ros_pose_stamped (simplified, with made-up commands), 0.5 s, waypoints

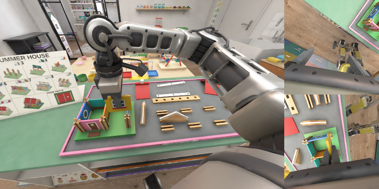R 358 -58 190, -1 0 -100, -95 32 0, 5. L 243 323 318, 0 0 -100, 0 -100 0, 110. Base. Head -25 42. Camera 116 -35 437, 67 -32 -67, -42 -91 0
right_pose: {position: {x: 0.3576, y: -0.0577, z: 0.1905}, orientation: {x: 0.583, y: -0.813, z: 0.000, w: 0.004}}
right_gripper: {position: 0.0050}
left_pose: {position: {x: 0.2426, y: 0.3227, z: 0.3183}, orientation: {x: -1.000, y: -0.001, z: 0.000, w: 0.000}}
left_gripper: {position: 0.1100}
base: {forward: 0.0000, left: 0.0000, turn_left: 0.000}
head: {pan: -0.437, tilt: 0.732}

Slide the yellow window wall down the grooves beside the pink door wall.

right_pose: {position: {x: 0.3709, y: -0.0308, z: 0.1693}, orientation: {x: 0.583, y: -0.813, z: -0.001, w: 0.000}}
right_gripper: {position: 0.0000}
left_pose: {position: {x: 0.2424, y: 0.3227, z: 0.3182}, orientation: {x: -1.000, y: -0.001, z: 0.000, w: 0.000}}
